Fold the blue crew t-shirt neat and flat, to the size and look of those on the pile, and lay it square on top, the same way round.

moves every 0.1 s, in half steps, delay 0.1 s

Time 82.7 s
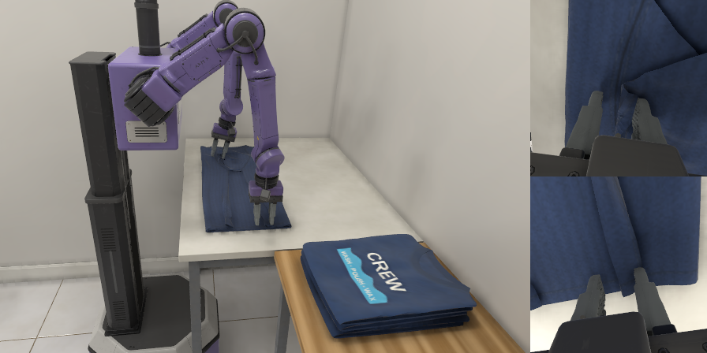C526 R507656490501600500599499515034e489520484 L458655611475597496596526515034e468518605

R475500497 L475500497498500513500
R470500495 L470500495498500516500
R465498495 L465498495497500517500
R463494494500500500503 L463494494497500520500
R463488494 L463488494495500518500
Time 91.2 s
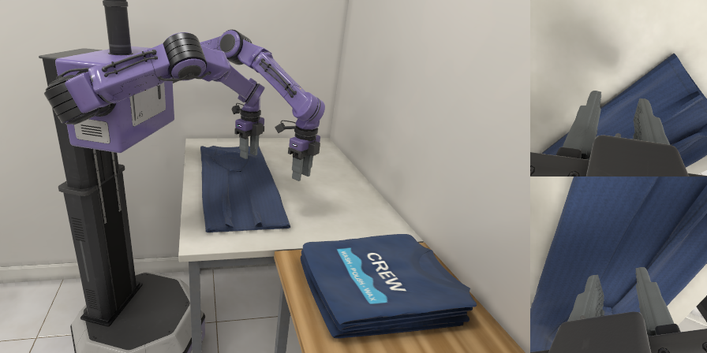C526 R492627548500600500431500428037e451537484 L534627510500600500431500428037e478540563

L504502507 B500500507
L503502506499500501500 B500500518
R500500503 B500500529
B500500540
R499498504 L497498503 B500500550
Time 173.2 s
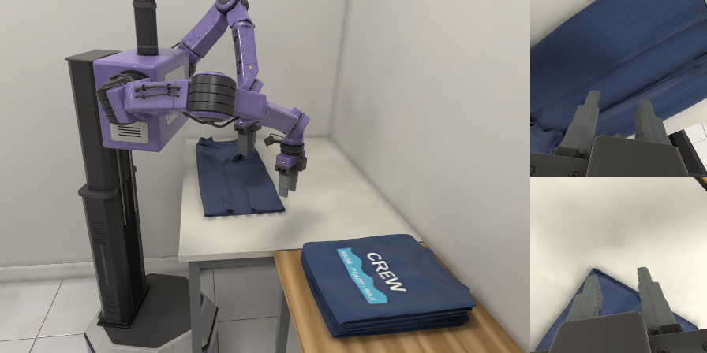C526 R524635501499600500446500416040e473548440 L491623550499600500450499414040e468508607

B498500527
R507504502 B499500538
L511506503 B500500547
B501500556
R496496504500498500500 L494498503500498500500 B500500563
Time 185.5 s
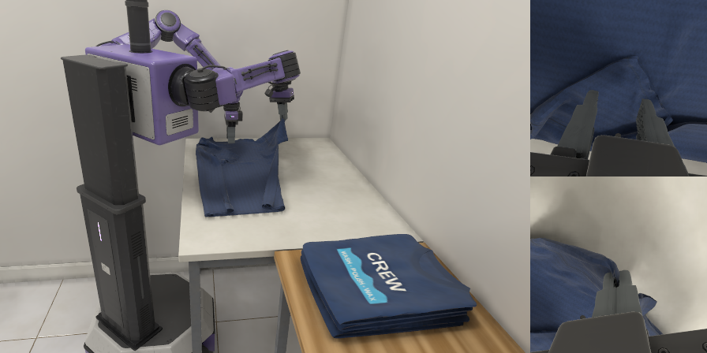C526 R528621643518598503589485457004e518552559 L472640621500600500520500402043e409532635

L506510500500464500500
L506512500500462500500
L506512500500460500500
L507512499500458500500
L507514499500456500500
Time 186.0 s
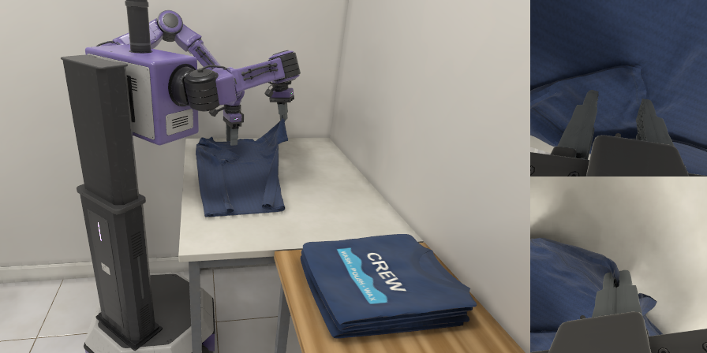C526 R528621643518598503589485457004e518552559 L474643621500600500546500411043e412532631

L507514499500454500500
L507514499500454500500e514506486
L508514500500452500500
L507516499500452500500e511512495
L507516499500450500500e509514497
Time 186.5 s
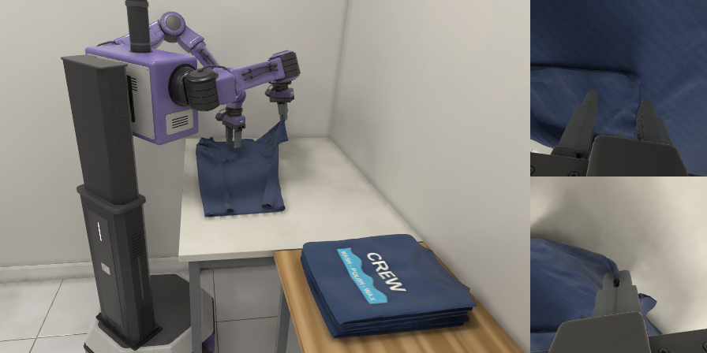C526 R528621643518598503589485457004e518551559 L475646620500600500573500432043e415533628

L507516499500450500500e507516502
L507516499500450500500e504518507
L508514500500452500500e504518507
L508514500500454500500e506516503
L507514502501454499500e507516502
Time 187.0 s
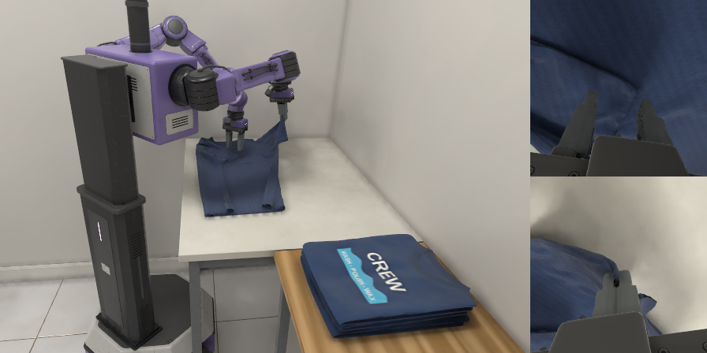C526 R528621643518598503589485457004e519552559 L477649620500600500592500461043e416537629

L506514500501456499500e506514503
L507514499500458500500e501516507
L507512499500460500500e501518510
R499500501 L506512500500462500500e500516508
L504512499500464500500e503516506
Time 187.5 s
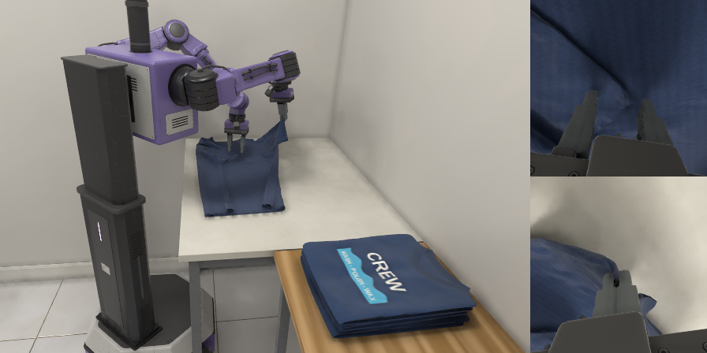C526 R528621643518598503589485457004e518551559 L478652620500600500600500491043e417540630

L506512500500466500500e501514504
L504520499500476500500e501520507
L501528499e503526509
L500532500
L500528500500500500495
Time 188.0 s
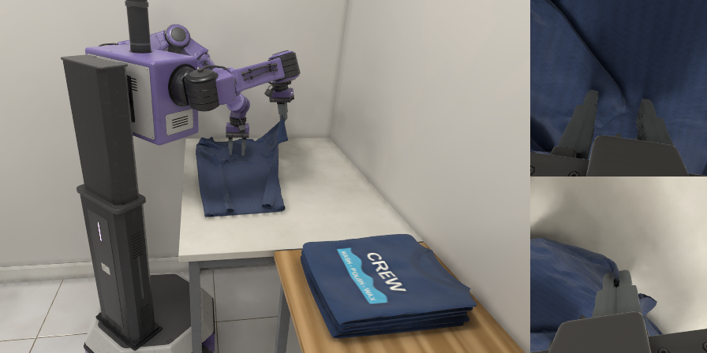C526 R528621644517598503589485457004e518552559 L479656620499600500600501507043e418545631

L497516500
L494508497500500500492
L492502500
L492500500501500499490
L492500500500500500490
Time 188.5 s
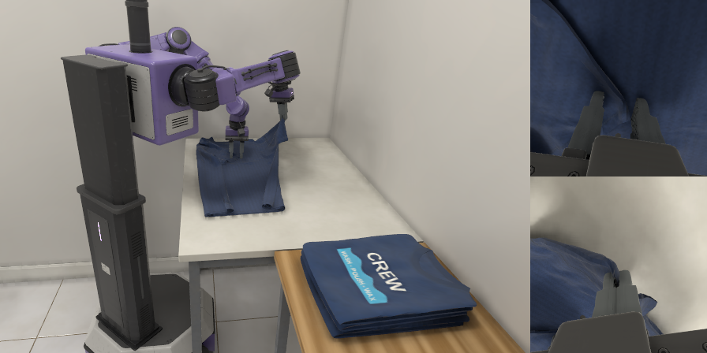C526 R528621643517598503589485457004e518552559 L478659620500600500600500507022e418546631

L492500500500500500495
L492502500
L492500500500500500493
L492500500
L492500500500500500497
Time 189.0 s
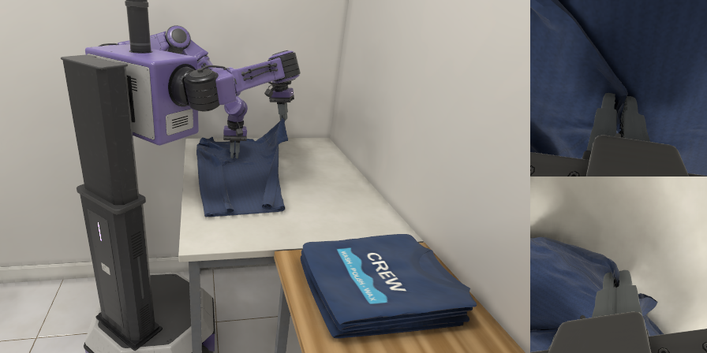C526 R528621644517598503589485457004e518552559 L476658620500600500600500507010e418545632

L492502500
L492500500500500500495
L490500498
hold
hold
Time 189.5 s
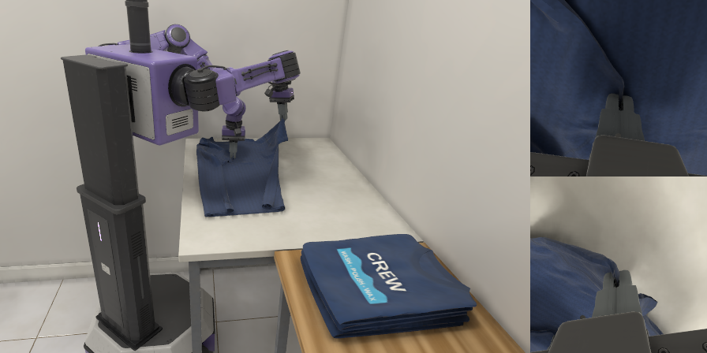C526 R528621644517598503589485457004e518552559 L475658620500600500600500507003e417543632

L497500500
hold
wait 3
L497488500
L494474500
L484454504500498500500
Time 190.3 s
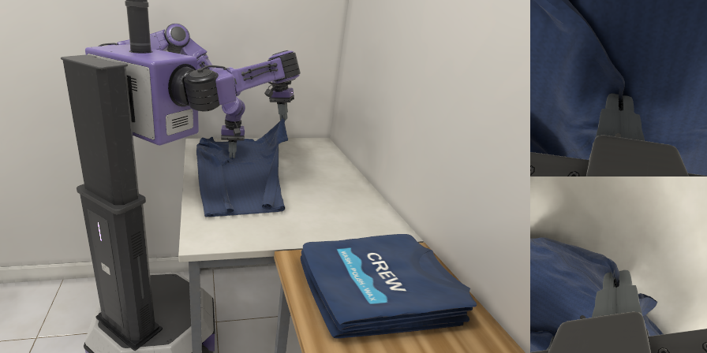C526 R528621644517598503589485457004e518552559 L474657620500600500600500507003e417542632

L476438509500496500500e466450513
L463426513500494500500e452438519
L459422518500494500500
L466440513
hold
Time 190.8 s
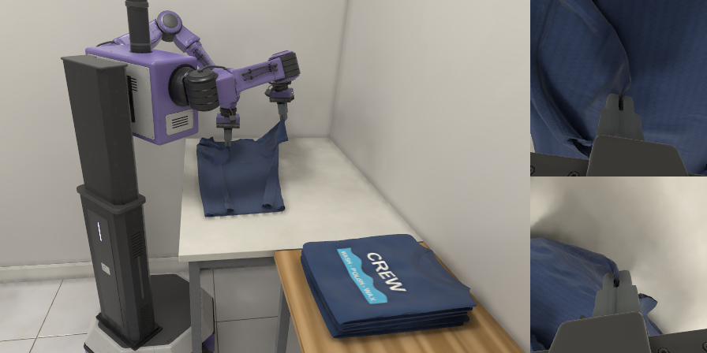C526 R528621644517598503589485457004e518552559 L467643622500600500599500510003e408530634

hold
hold
hold
hold
hold
